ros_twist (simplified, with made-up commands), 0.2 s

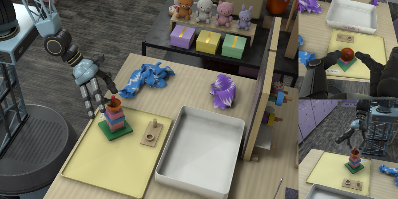R 631 -216 971, 69 -5 -72, 1 -100 7, 42, tips 0 -33 176, 30 124 158, 0 32 178, -30 123 159. Base. Camera 1040 -1297 2029, -17 71 -69, 97 25 2

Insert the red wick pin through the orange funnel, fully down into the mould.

twist: {linear: {x: -0.105, y: 0.001, z: 0.130}, angular: {x: 0.11, y: 0.01, z: 0.00}}
gripper: {position: 0.059}
thumb: {thumb_x: 0.000, thumb_y: -0.016, thumb_z: 0.000}
index: {index_x: 0.000, index_y: -0.006, index_z: 0.002}
middle: {middle_x: 0.000, middle_y: 0.020, middle_z: 0.000}
ring: {ring_x: 0.000, ring_y: 0.005, ring_z: -0.006}
cmd_vel: {linear: {x: 0.000, y: 0.000}, angular: {z: 0.00}}
